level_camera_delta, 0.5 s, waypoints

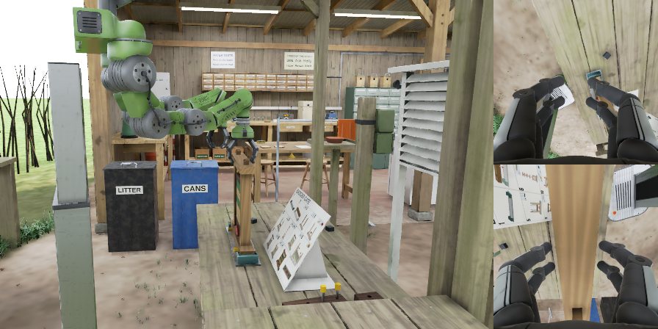R -17 279 1666, -1 100 1, -99 -1 -14, 71, tips 18 -44 147, 18 43 147, -18 44 147, -18 -43 146. L -145 266 2017, 1 100 -7, 98 -2 -20, 34, tips 18 25 147, 18 -25 147, -18 -25 147, -18 25 146. Base. Camera 1364, 0 18 98, 100 -1 0

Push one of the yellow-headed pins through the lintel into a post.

R527443464505516495501t500499500i500501500m500500500r500499500 L500500500500500500501t500500500i500500499m500500500r500500500 B500500500
